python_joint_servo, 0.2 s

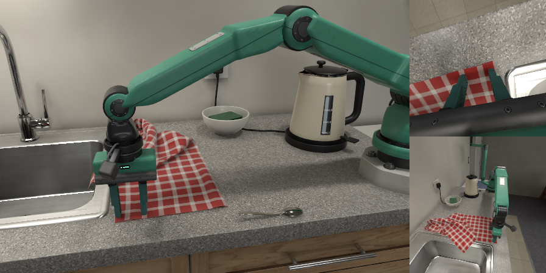R joints -48 62 53 65 95, 426 471 15, 0 0 -100, 73 68 0, 40. Camera -6 842 400, 52 -76 -38, -83 -56 -1
arm.servo_j([-0.836, 1.086, 0.923, 1.132, 1.656])
arm.gripper.move(0.040)

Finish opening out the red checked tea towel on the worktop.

arm.servo_j([-0.836, 1.087, 0.923, 1.130, 1.634])
arm.gripper.move(0.029)
